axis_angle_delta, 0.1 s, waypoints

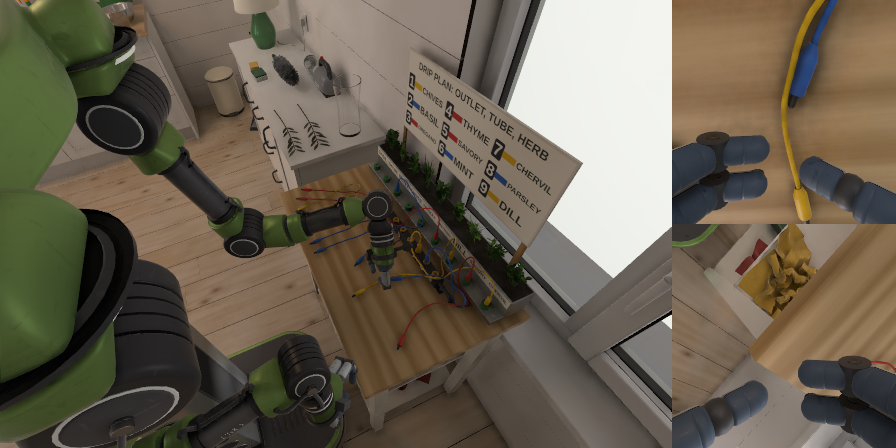R 271 -211 841, 44 22 -87, 52 73 45, 18, tips 0 -18 129, 12 17 130, -12 17 131. L 470 31 793, -7 1 -100, -18 -98 0, 18, tips 0 18 130, 12 -17 131, -12 -17 131. Base. Camera 243 -390 1608, 18 62 -77, 92 -38 -9

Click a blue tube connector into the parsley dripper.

right position: 0.1 0.0 0.0; rotation: 0.32 -0.59 -0.74 0.5; thumb: 0.0 0.0 0.0; index: 0.0 0.0 0.0; middle: 0.0 -0.1 0.0
left position: -0.2 0.1 -2.8; rotation: 0.08 -0.84 0.53 0.1; gripper: 1.0; thumb: 0.0 -0.4 0.0; index: 0.0 0.5 0.0; middle: 0.0 0.4 0.0
base: 0.0 -0.1 0.0
